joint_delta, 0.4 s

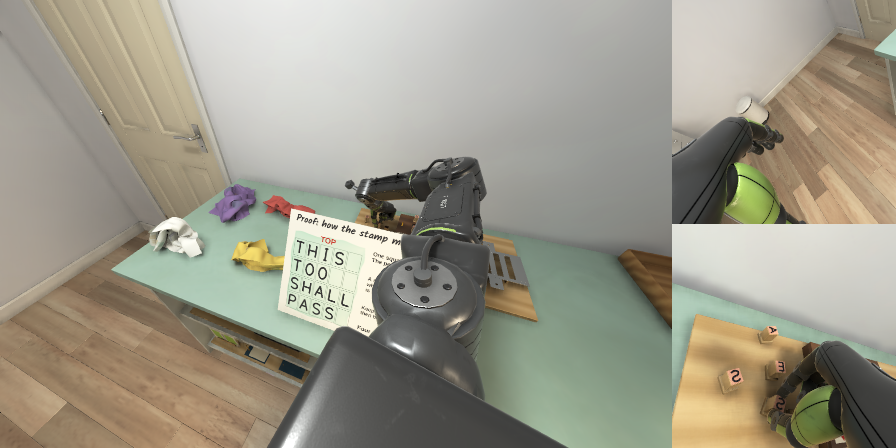R joints 74 91 -107 73 59 -64 108, 257 -755 42, 0 0 -100, -33 -94 0, 3, tips 15 34 124, 16 60 125, 6 43 71, -10 40 63, -21 39 57. L joints 90 52 -56 100 69 -97 40, 525 267 374, 0 0 -100, -100 0 0, 96, tips 15 12 123, 21 -106 124, 4 -106 125, -13 -107 122, -28 -104 102. Torso joints 458. Base. Head -60 40. Camera 64 -76 616, 38 -66 -65, -87 -50 0

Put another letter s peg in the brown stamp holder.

R535571550552478462417498t501512497i501489497m500500496r500500496l500500497 L502500501500501498500500 T499 B500500500 E501500
